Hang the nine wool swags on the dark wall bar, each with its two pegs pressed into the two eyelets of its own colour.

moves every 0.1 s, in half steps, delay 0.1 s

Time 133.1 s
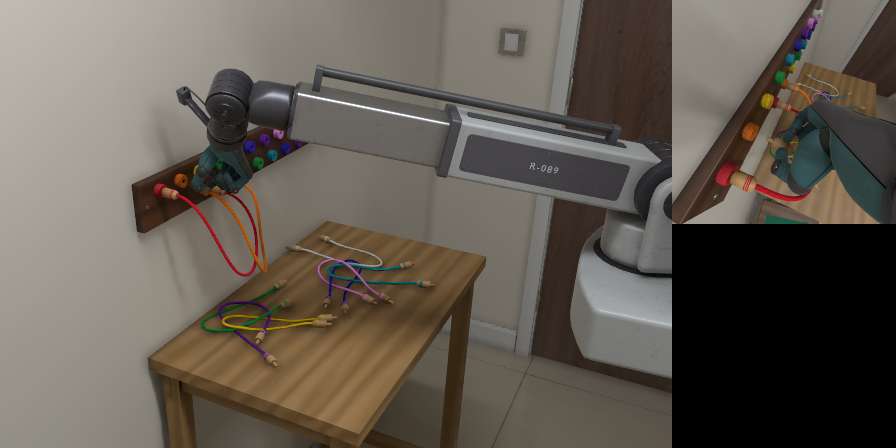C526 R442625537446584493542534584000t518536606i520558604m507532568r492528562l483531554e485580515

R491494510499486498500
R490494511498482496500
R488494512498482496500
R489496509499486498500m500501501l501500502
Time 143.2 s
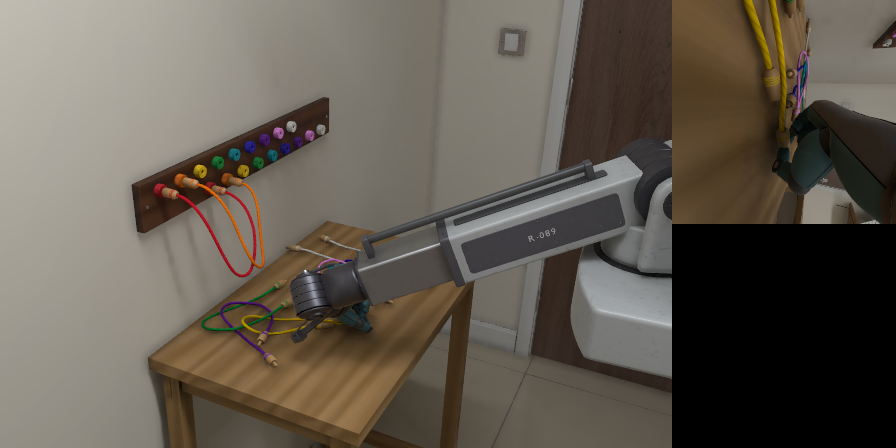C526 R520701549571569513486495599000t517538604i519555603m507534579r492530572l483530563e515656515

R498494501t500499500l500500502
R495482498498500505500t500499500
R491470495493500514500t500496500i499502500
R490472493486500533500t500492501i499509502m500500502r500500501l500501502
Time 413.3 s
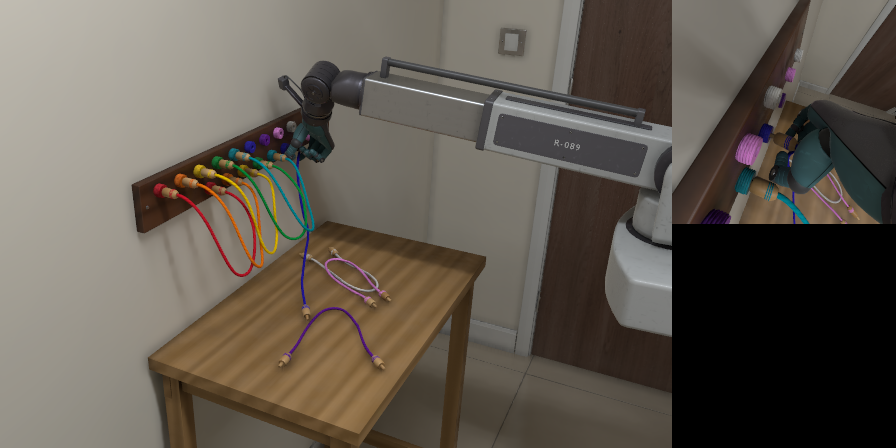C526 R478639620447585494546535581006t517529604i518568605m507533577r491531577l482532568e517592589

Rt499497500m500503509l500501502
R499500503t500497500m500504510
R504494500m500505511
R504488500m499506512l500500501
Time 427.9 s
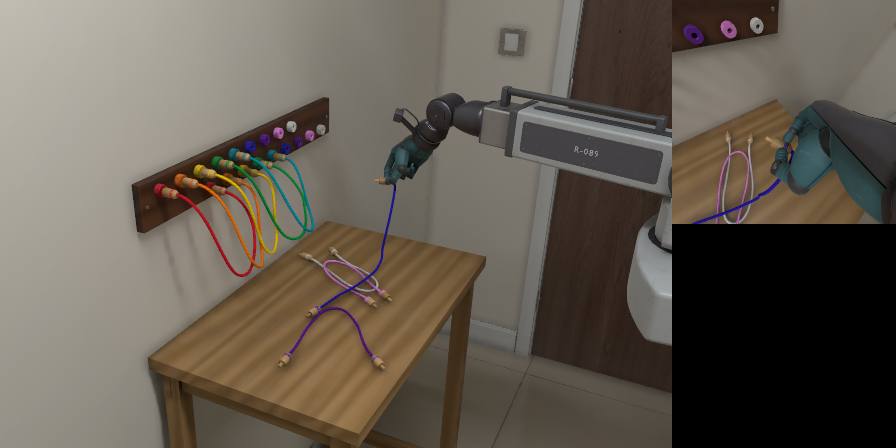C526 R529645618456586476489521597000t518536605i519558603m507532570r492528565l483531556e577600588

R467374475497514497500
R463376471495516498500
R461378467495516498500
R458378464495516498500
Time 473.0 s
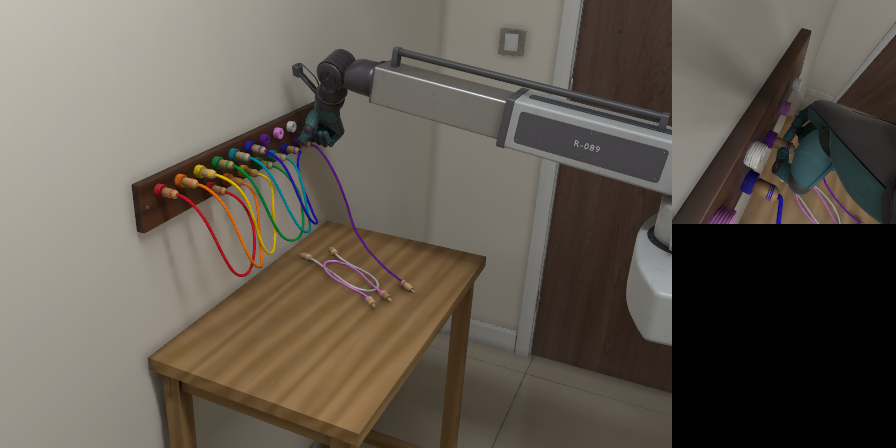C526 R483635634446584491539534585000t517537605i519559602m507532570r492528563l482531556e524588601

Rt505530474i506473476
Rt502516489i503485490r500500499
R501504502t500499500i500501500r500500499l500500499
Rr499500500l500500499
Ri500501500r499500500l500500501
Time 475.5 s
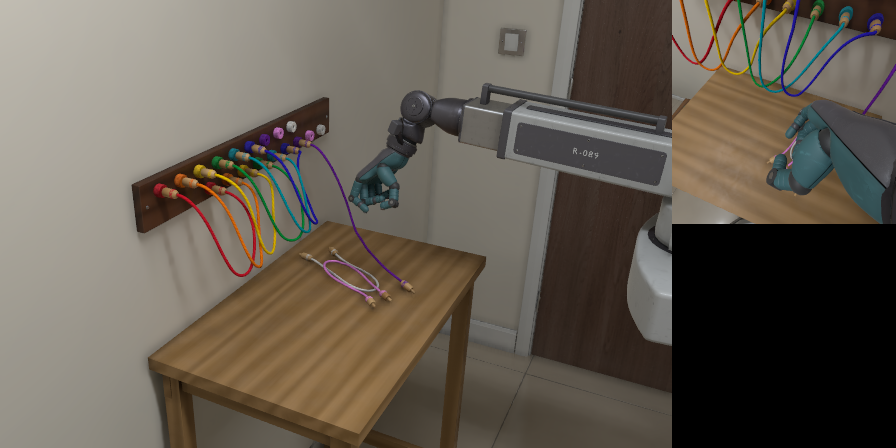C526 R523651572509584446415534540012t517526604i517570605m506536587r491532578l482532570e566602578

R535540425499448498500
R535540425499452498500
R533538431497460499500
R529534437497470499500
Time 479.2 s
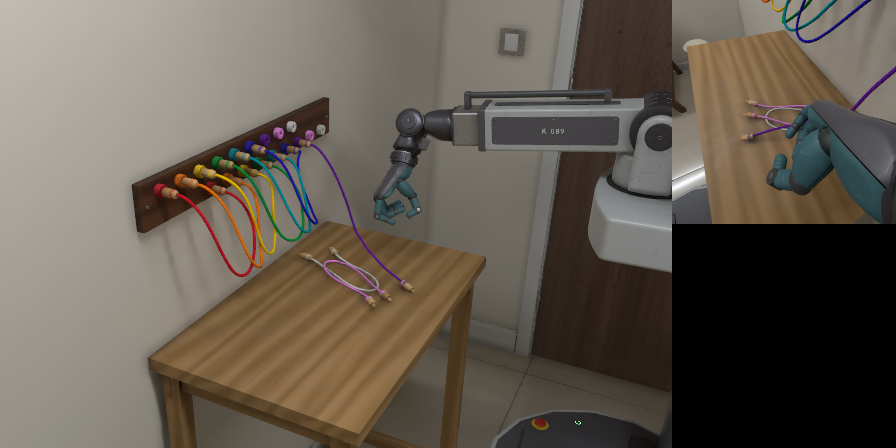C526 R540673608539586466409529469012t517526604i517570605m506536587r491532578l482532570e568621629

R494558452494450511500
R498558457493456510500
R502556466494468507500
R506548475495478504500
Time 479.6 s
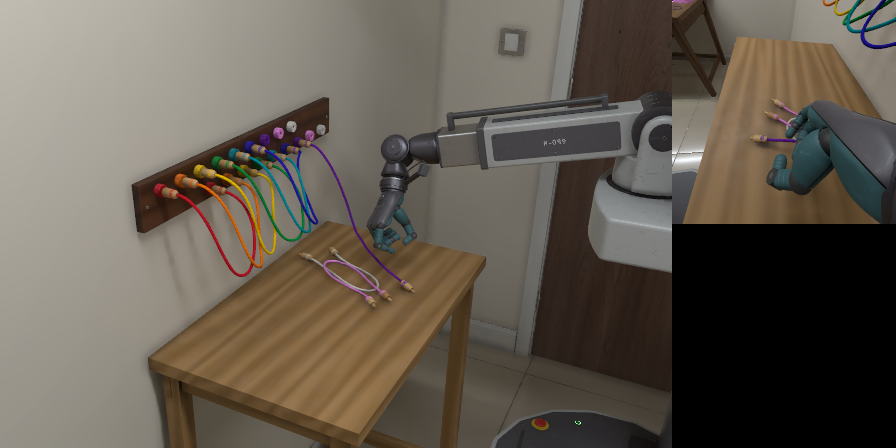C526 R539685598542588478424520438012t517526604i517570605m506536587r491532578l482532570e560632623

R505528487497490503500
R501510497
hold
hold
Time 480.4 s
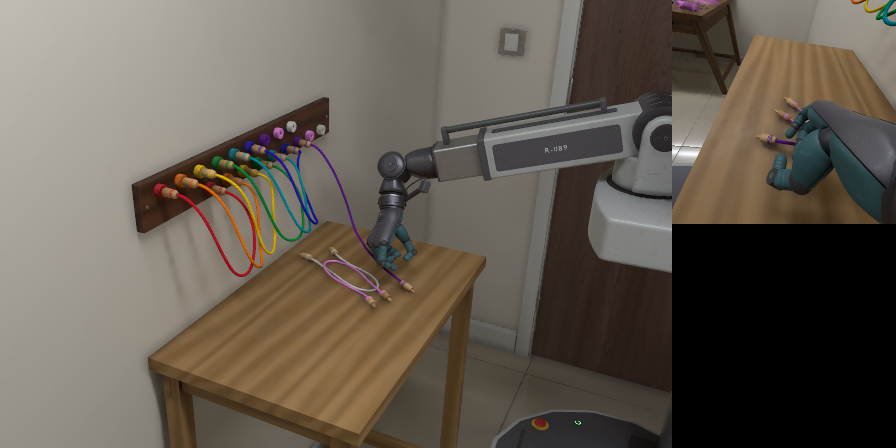C526 R539692594542589480430517430012t517526604i517570605m506536587r491532578l482532570e559638621

R510536463515498515500t500501500i500499500m500501500r500499500l500501500
R506540473515498515500t500503499i500497499m500500499r500500499
R502534486509498511500t501508498i501492497m500499497r500499496l501500498
R502524495t500501501i500498500m500500501r500500499l500500501
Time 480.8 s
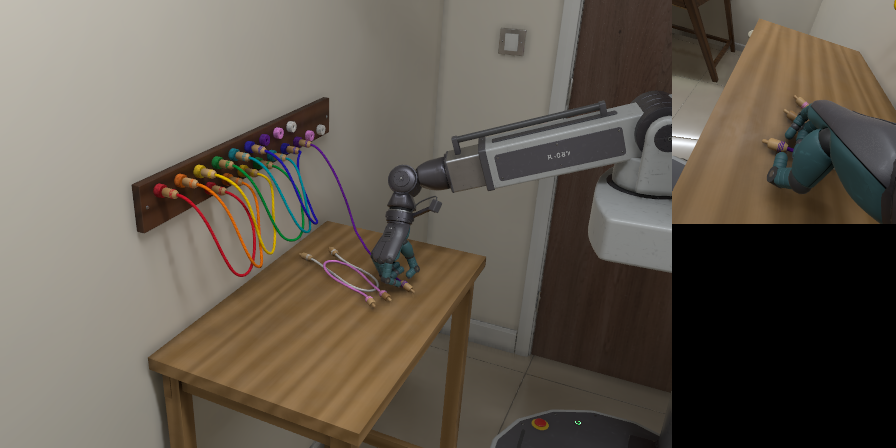C526 R541700588533594491430518431008t517529603i518567604m506536586r491531578l482532570e565641611

R500514500t500502501i500497500r500500501
Ri500497501m500501502
R499504503t500502500
Rt500503500i501496499
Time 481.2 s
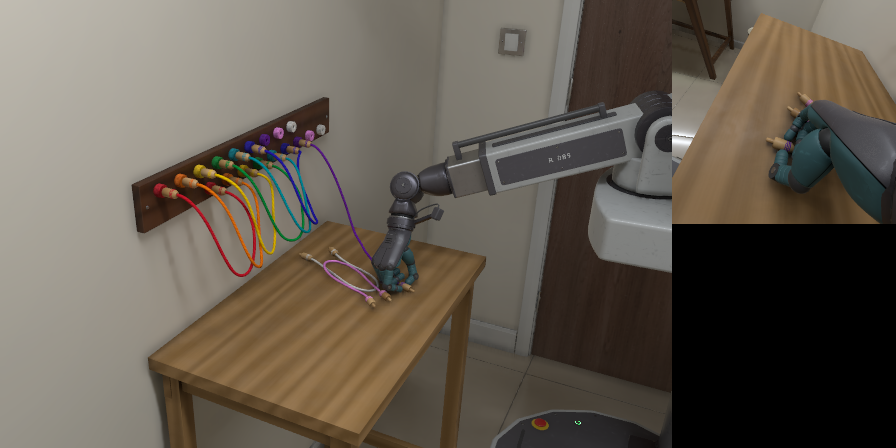C526 R541703587532594491430517431001t518532604i518561604m506536587r491531578l481532570e566644610

Rt500501500i500499500
R501502502t501506497i501494497m500499497r500499497l501500498
Rt501511494i502489494m500498496r500499496l502499496
Rt502513493i503487492m500498496r500499496
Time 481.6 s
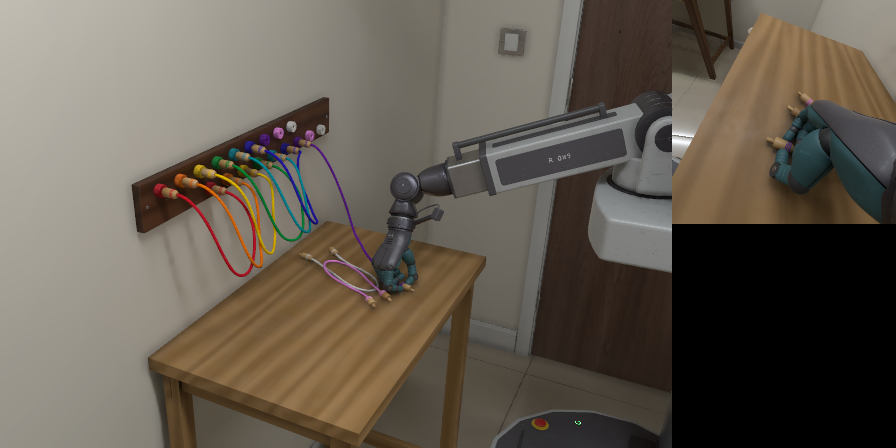C526 R541703587531594491430517431000t518534603i519560604m506536585r491531577l482532569e566644610

Rt501511495i502490494m500498496r500499496l502500496
Rt500508496i501493496m500498496r500499496l502500496
Rt500507497i501495498m500499496r500499496l501499496
R496492502500502500500t501511494i502490495m500499496r500499496l501499496
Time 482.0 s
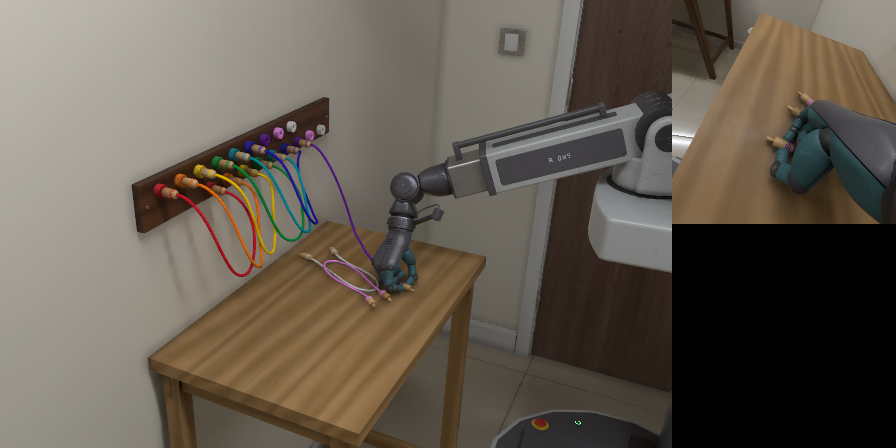C526 R541703587532594491430517431000t518535604i519559603m506533580r492530573l484531564e566644610

R495474502500510500500t502518489i504484489m500499496r500499496
R493460503501522497500t502521485i504480485m500499496r500499496l500500497
R493462503500542496500t501517489i503485490m500499496r500499496l500500497
R493466503499556494500t501516489i502487492m500499496r500499496
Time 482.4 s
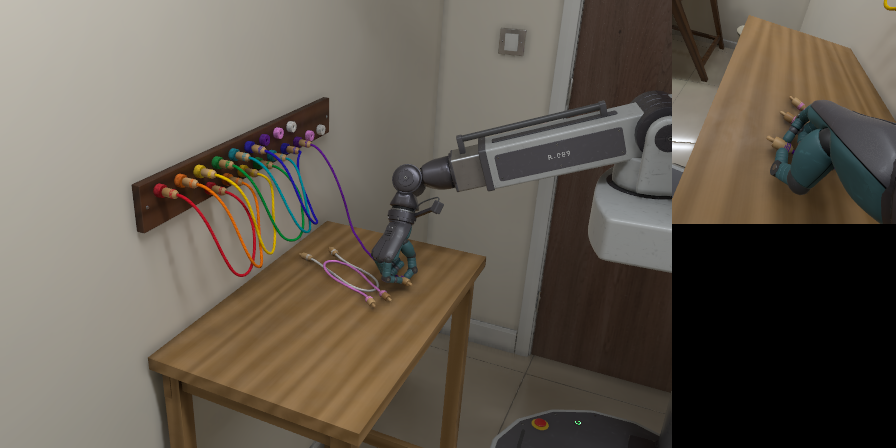C526 R540696587531594486420519444000t518535605i520558603m507532575r492528568l483530559e568638609

R489466505499558492500t502519487i503485490m500500496r500500496l500501498
R485462505499556487500t502522484i503482487
R483462506498556481500t503524481i503480485m500501498
R480458505497556479500t503526478i505478482r500501498
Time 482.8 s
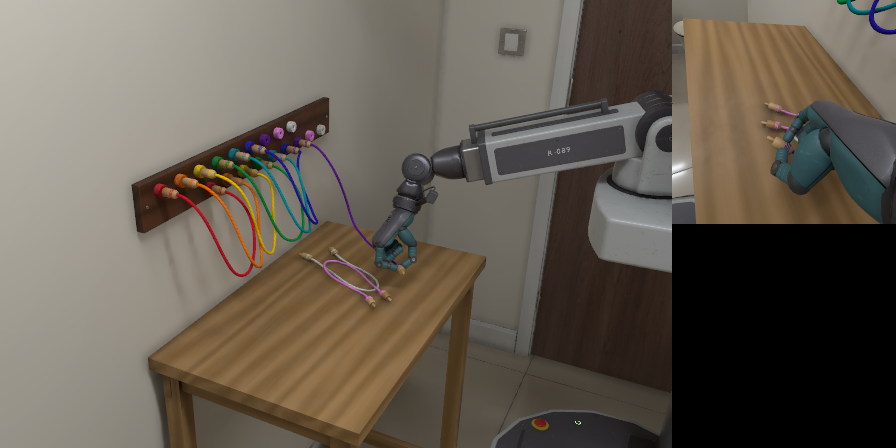C526 R537690587531592474406525476000t518535605i519558603m507532571r492528565l483531556e572633607

R480456505500558480500t504528475i506476479r500501498
R476454506505560482500
R474454505507564486500
R471452504509566490500
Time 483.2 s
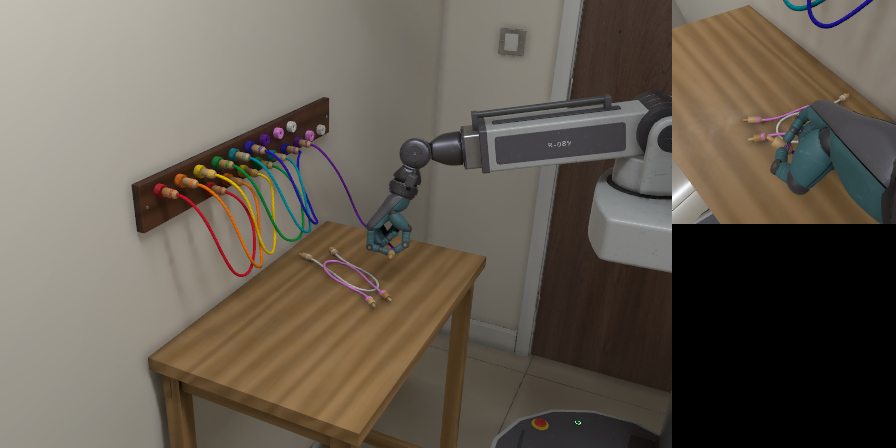C526 R533680588529588462409538516000t519536605i519558603m507533570r492529564l483531556e570624604

R471452504508566494500
R468450506507566501500
R466448507506566508500
R463446506506564513500
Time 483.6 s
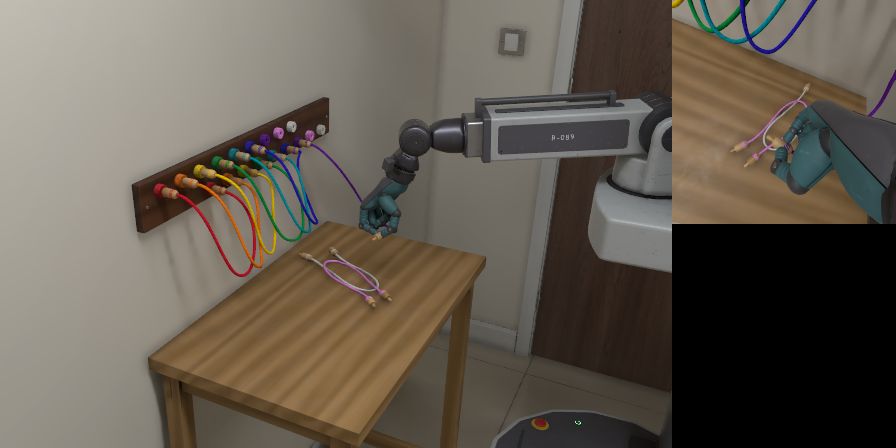C526 R525668588508590457431537563000t519536605i519558603m507533570r492529564l483531556e568613595

R459446505502562519500
R455446507500560520500
R453444508498558516500
R450440507496558511500
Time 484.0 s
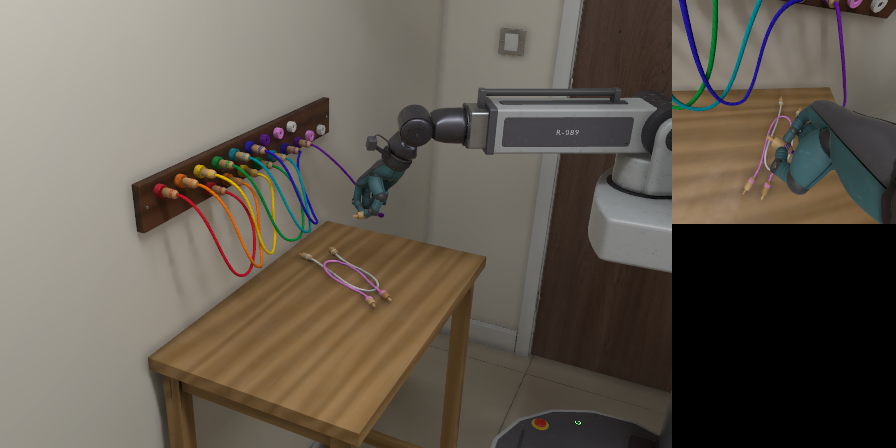C526 R516658589482590460457530585000t519536605i519558603m507533570r492529564l483531556e567608589

R445440509496558506500t503527473i506476479
R441438511497558503500
R435436512497556503500
R431434513495554504500
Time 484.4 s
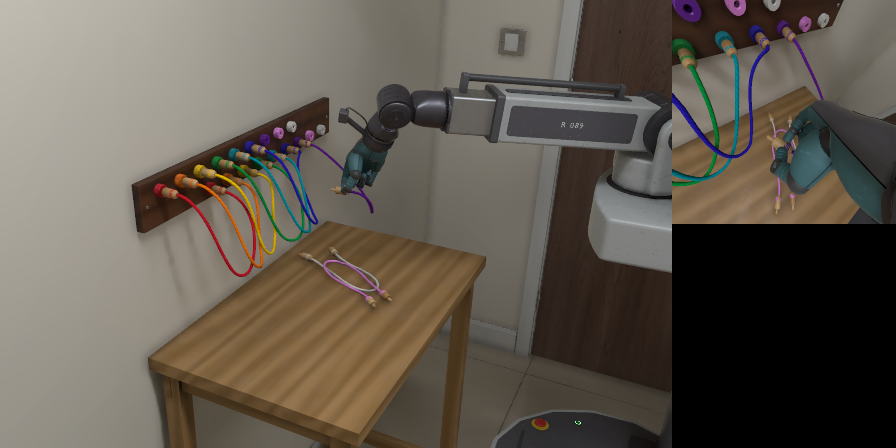C526 R504645591463588469494531595000t519536605i519558603m507533570r492529564l483531556e555598583

R426436516497552503500
R425438518497548503500
R425444518497542503500
R430454520499534503500
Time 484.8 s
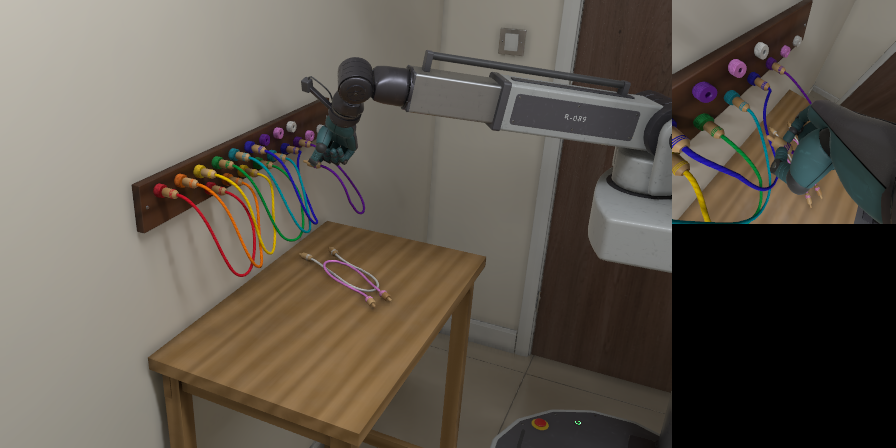C526 R489631594452586483527533590000t519536605i519558603m507533570r492529564l483531556e535587579

R437466521499526503500
R448478521499516503500
R460488518
R473494514500502500500t502527474i505477481
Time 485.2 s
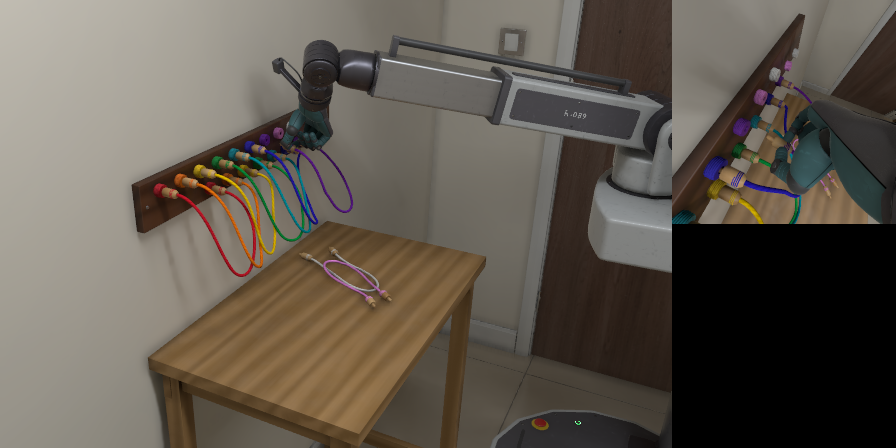C526 R476625598449585491541534584000t519536605i519558603m507533570r492529564l483531556e519580580

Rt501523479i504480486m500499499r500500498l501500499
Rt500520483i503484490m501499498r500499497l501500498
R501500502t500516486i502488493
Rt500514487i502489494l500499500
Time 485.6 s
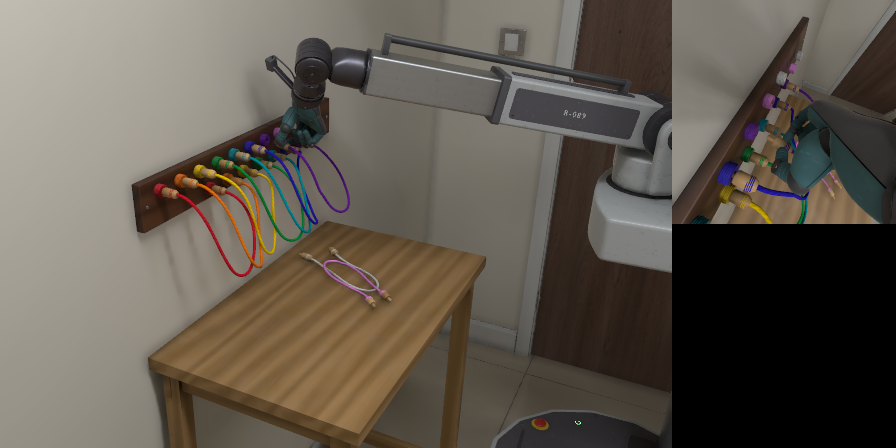C526 R474624599449585491542534584000t518536605i519559604m507532569r492528563l483531555e515579581

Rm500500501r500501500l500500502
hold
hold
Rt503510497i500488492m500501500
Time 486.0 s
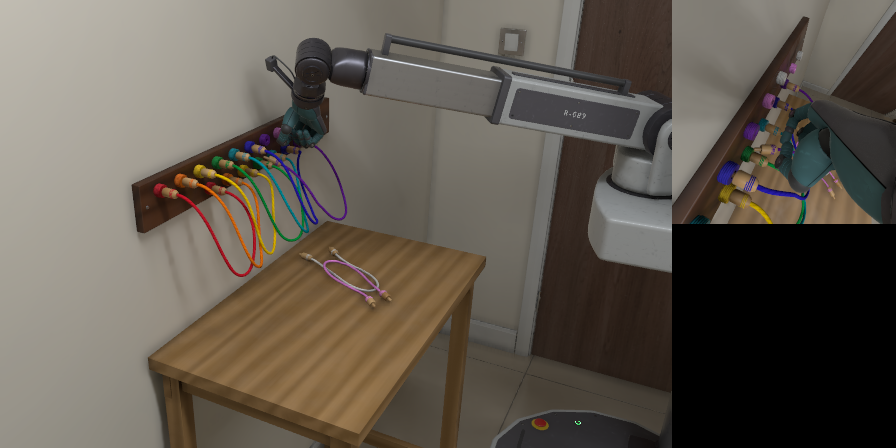C526 R474624599449585491542534584000t517543598i523553601m507532569r492529563l483531556e515579581

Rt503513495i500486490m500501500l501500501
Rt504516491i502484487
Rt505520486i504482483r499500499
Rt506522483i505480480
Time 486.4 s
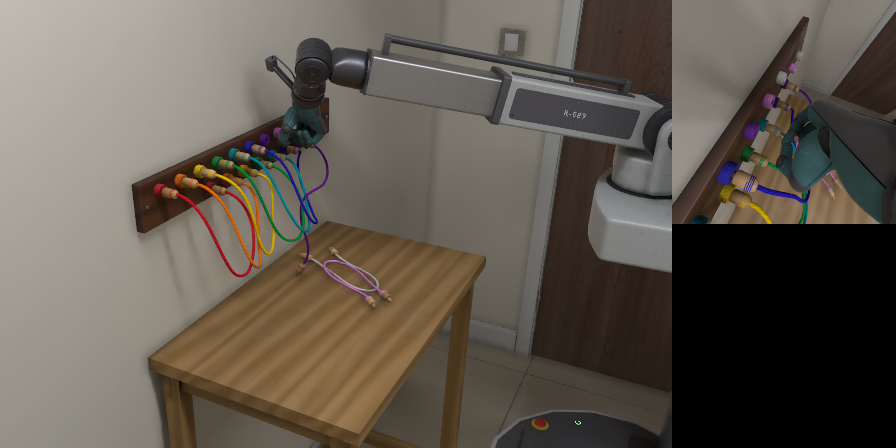C526 R474624599449585491542534584000t516544600i520551601m507532570r492529563l483531556e515579581

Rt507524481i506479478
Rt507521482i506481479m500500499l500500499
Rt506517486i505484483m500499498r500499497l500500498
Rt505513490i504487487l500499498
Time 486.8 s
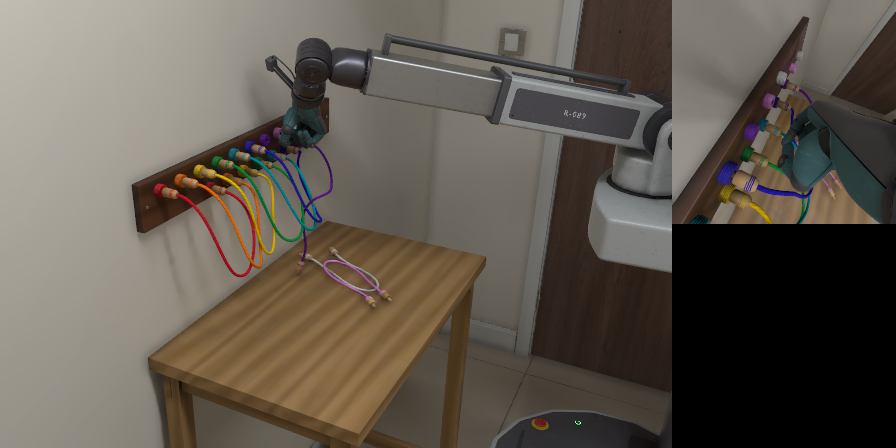C526 R474624599449585491542534584000t515545600i520551601m507532569r492528563l483531555e515579581

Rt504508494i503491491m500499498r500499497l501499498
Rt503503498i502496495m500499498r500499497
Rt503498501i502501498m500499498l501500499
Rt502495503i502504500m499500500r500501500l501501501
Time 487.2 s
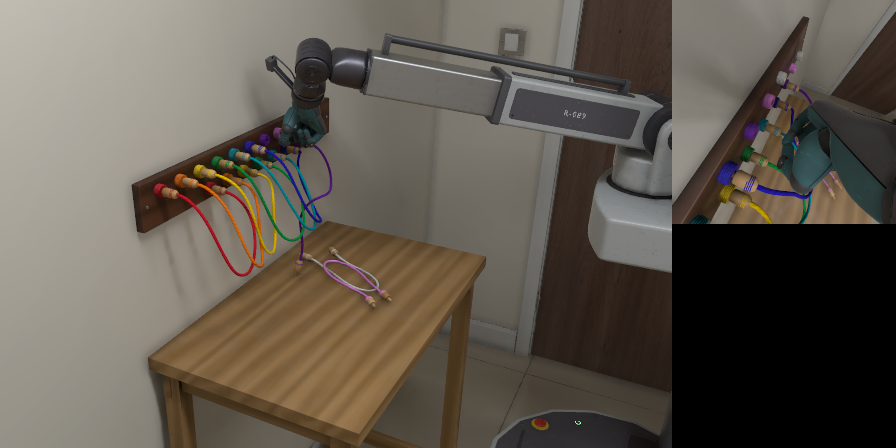C526 R474624599449585491542534584000t515544600i520552601m508531567r492527560l483530553e515579581

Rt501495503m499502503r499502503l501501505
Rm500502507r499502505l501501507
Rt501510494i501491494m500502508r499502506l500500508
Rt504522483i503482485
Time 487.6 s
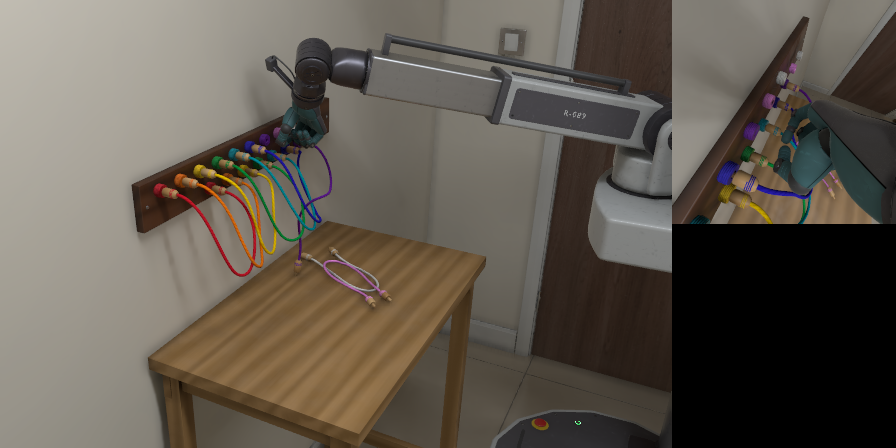C526 R474624599449585491542534584000t517541602i521553599m507533573r492529566l483531558e515579581

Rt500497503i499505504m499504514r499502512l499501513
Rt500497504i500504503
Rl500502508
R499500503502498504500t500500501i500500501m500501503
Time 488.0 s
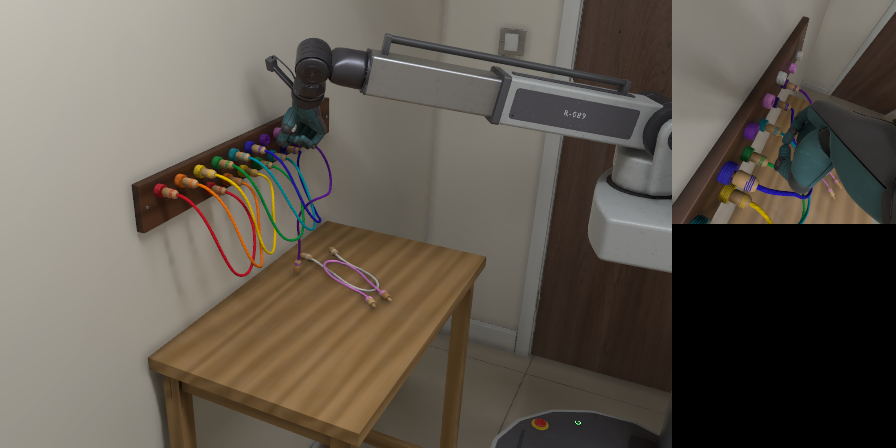C526 R474624599449585491542534584000t517540603i520556602m506536585r491531578l482531569e515579581

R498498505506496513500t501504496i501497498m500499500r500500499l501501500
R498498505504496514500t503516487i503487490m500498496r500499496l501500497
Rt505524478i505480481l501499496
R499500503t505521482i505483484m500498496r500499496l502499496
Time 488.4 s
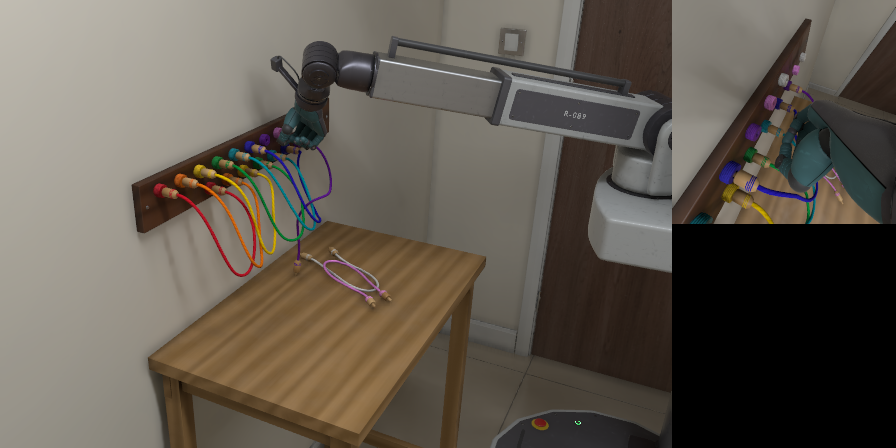C526 R473624600443582492537535586000t517544600i520553600m506535583r491531576l482532567e519580581

Rt504517486i505486488m500499497r500499497l501500497
R499500503t503513490i504490491
Rt501500499i501502499m500501501r500500501l500501502
R498498505t500484504i499516504m500501503r500501503
Rt499481503i499518505m500501503l500500502
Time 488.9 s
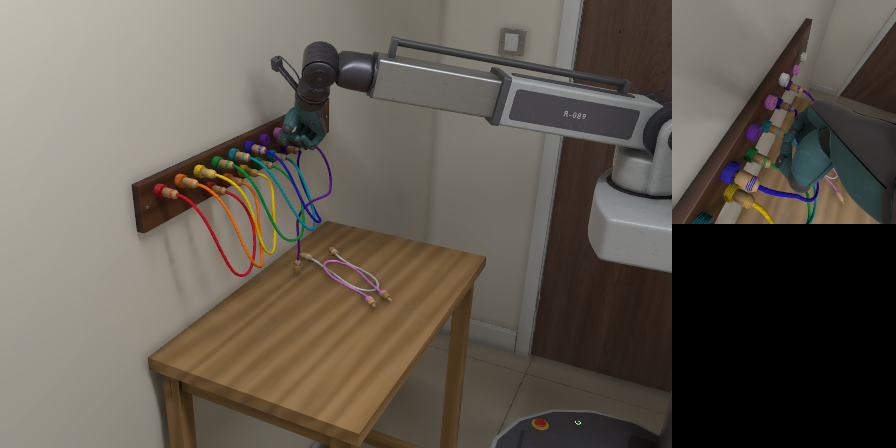C526 R473624600443582492538535586000t517543601i520554599m506534582r491530575l483532565e519580581

R509488500t500491503i499506504m500502505r500501502l499500502
R526474495t500497501i499501502l499500502
R548460500500498500500t501498501i499501501m500501502l500501504
R569452513500496500500t500494500i498506501
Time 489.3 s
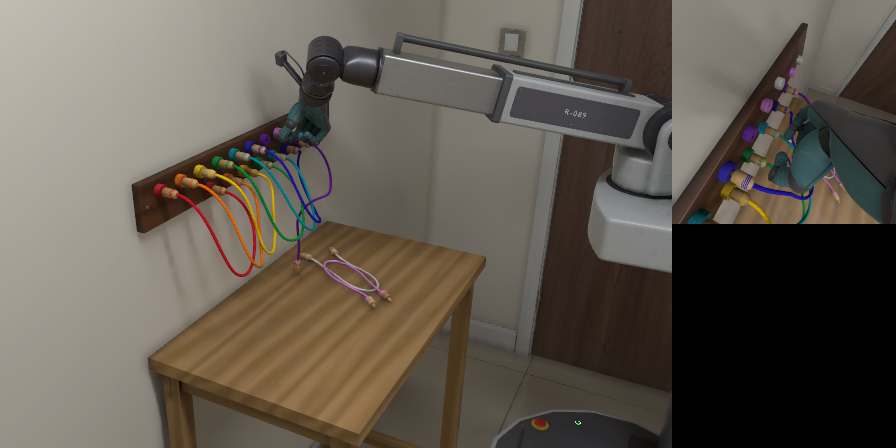C526 R478619599443582491537535586007t517529604i519566605m506536587r491531577l482532569e524576580

R578454528t499491500i498508500
R579466544500496500500t499494500l500500501
R571480551
R560490550499498498500
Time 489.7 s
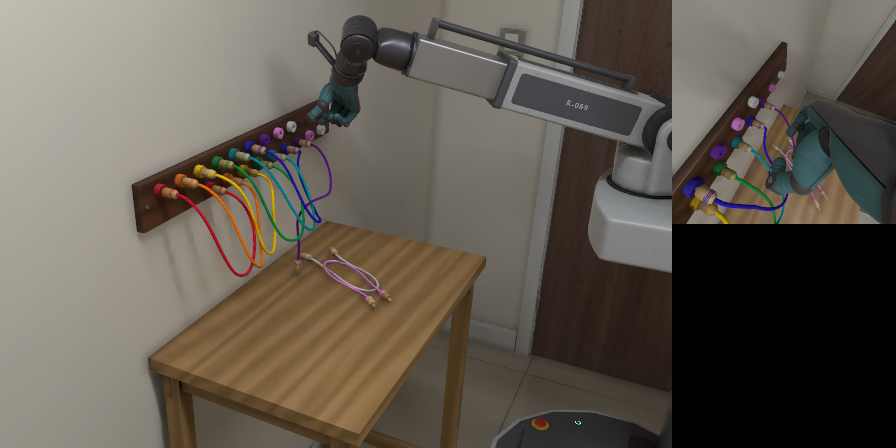C526 R493612605443582490535535587018t517522605i517574605m506536587r491532578l482532570e536571585

R539498537
R515500519
R503500507500500500500t500501500
R499500503
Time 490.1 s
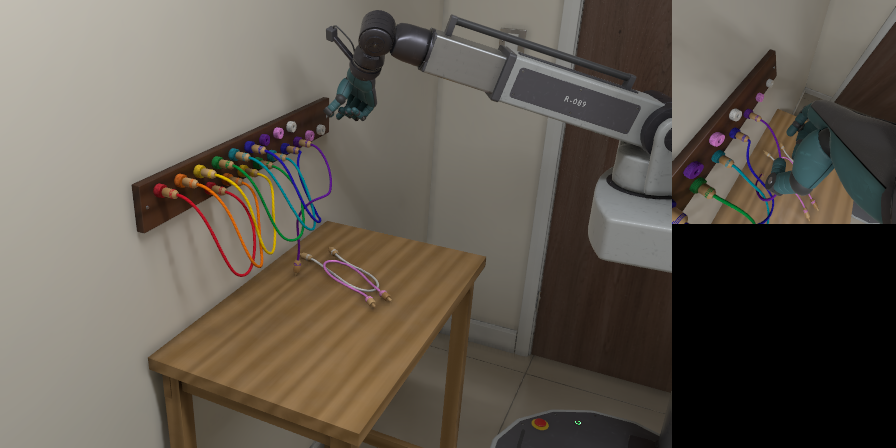C526 R500611611444582489534535587019t516522605i517574605m506536587r491532578l482532570e545570591

hold
B495501500
B484504500
B468508500
B455511500
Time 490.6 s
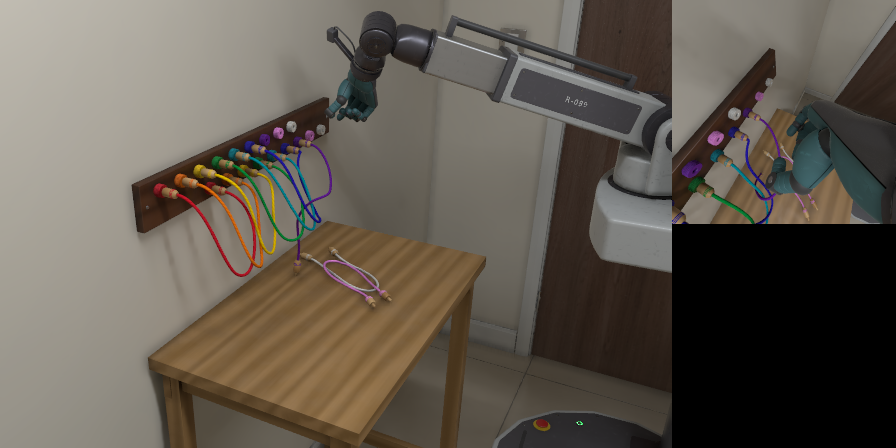C526 R502612609444582489534535587018t516522605i517574605m506536587r491532578l482532570e550570587

B447512500
B446513499
B450512499
B459510500
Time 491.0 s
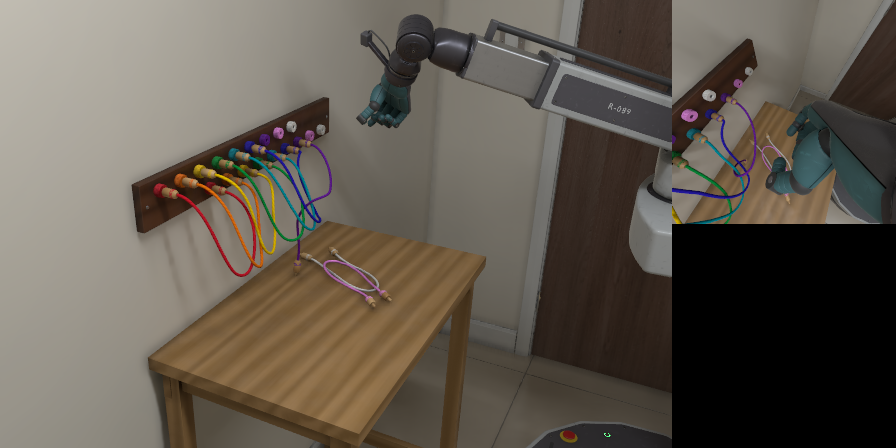C526 R519611597444582489534535587018t516522605i517574605m506536587r491532578l482532570e564570577

B472506500
hold
hold
hold
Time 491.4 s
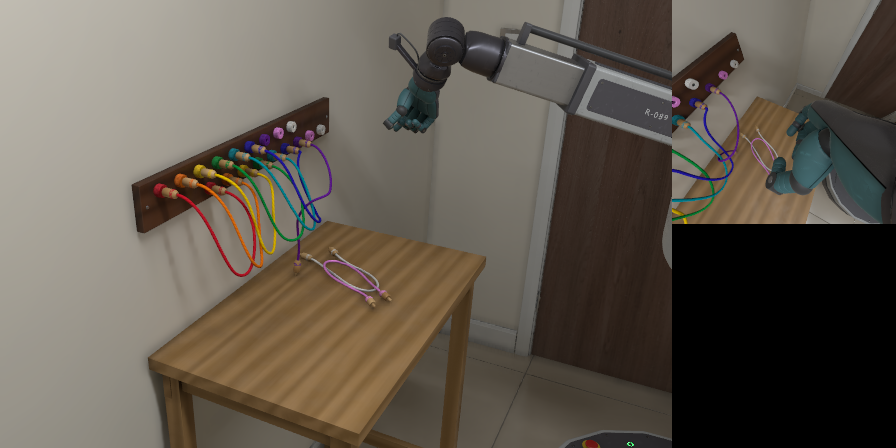C526 R530611589443582490534535587018t516522605i517574605m506536587r491532578l482532570e574571570

hold
hold
hold
hold
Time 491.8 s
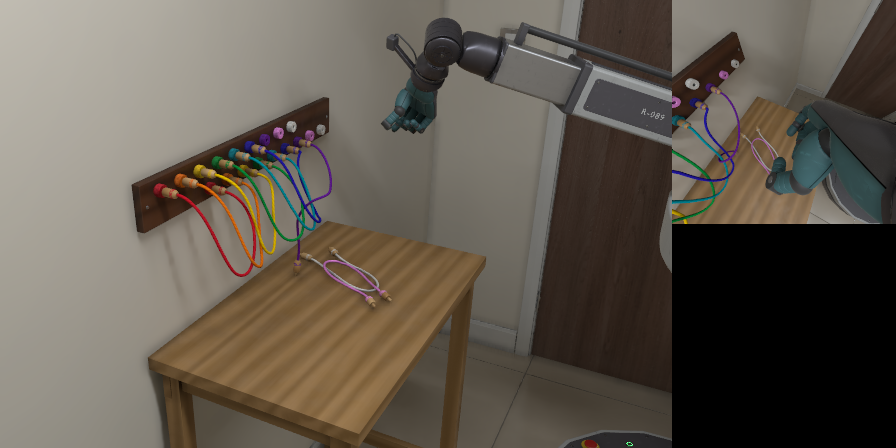C526 R529611590444582489534535587018t516522605i517574605m506536587r491532578l482532570e574570570

R496502506
R490506522500502504500
R479510540500502509500
R468518560500504515500
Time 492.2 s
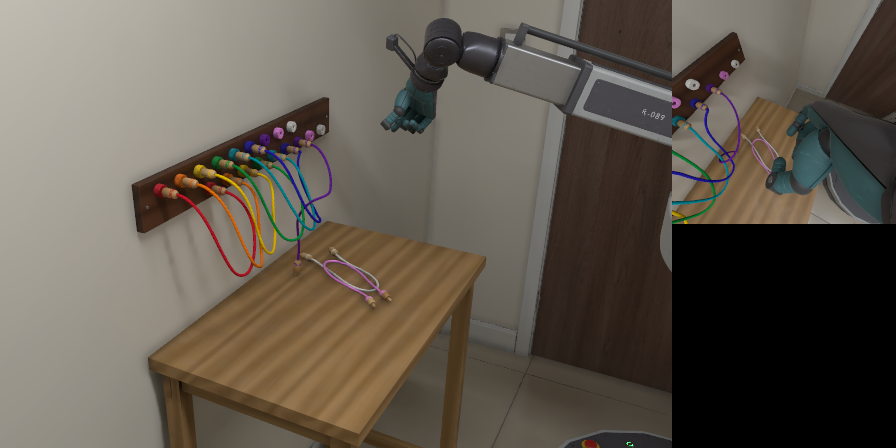C526 R528612591443581490534535587018t516522605i517574605m506536587r491532578l482532570e574571571

R458526573502506519500
R452532583502508525500
R449536586502510530500
R451538586501510532500
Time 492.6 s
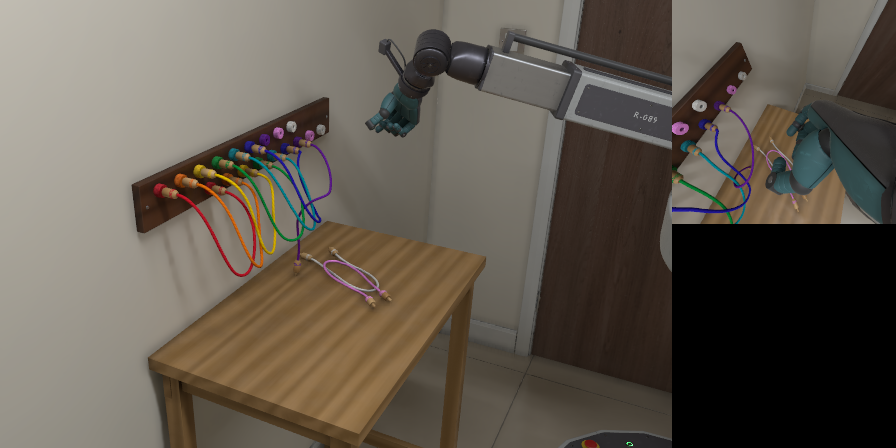C526 R519617605432573493533539586018t516522605i517574605m506536587r491532578l482532570e571578581

R450542579500510530500
R456544568500508524500
R460544557502508519500
R469544543502506514500
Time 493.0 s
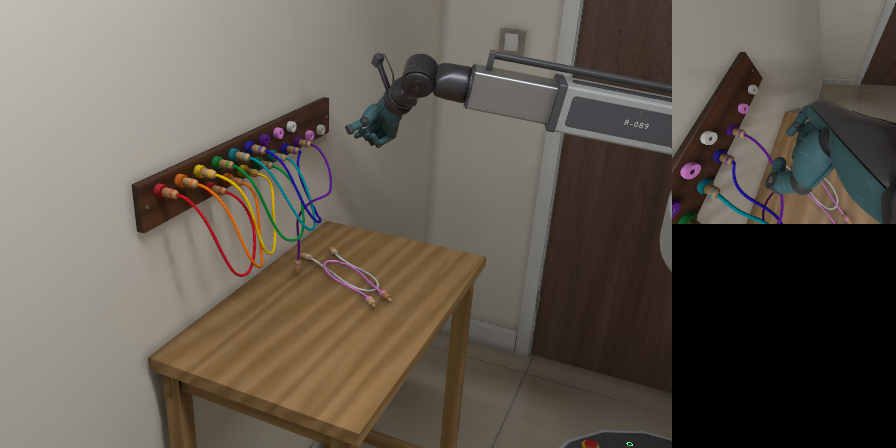C526 R507626622418557498530546584018t516522605i517574605m506536587r491532578l482532570e566592595

R475540528
R487524515500500504500
R494508507
hold
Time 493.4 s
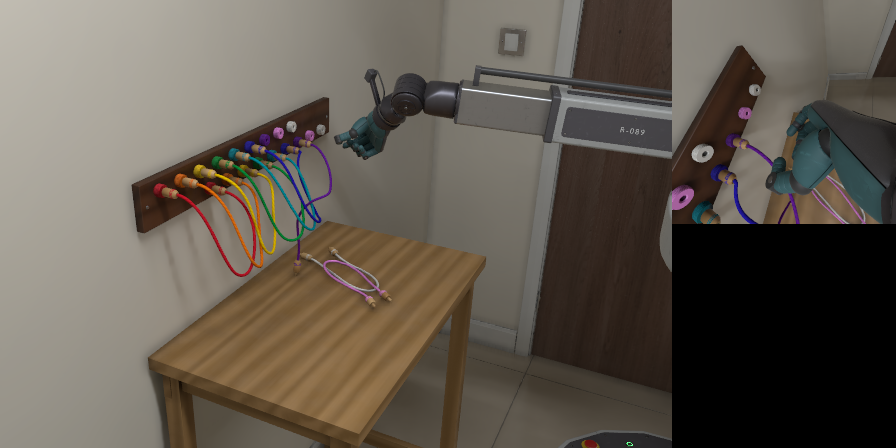C526 R503632627415552500529547584018t516522605i517574605m506536587r491532578l482532570e564598598

hold
R475522487500502500500
R452544476
R445544481
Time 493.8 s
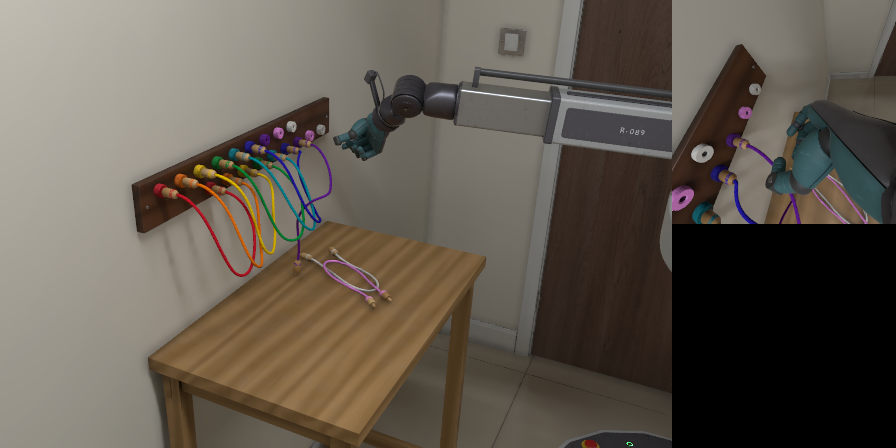C526 R501633627415552500529547584018t516522605i517574605m506536587r491532578l482532570e562599597

R456530495
R469520503
R479514503
R489508500
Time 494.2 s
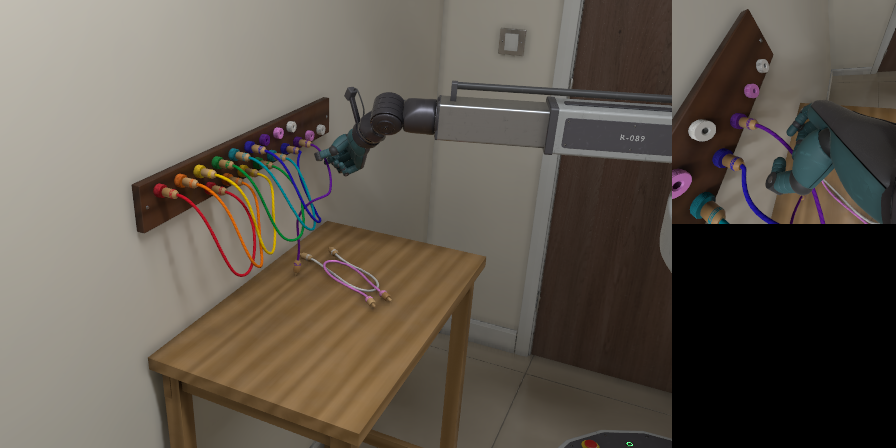C526 R491641624415552501529547583018t516522605i517574605m506536587r491532578l482532570e553605595

R496502502
hold
Rt501501499i500499500
Rt501504499i500495500
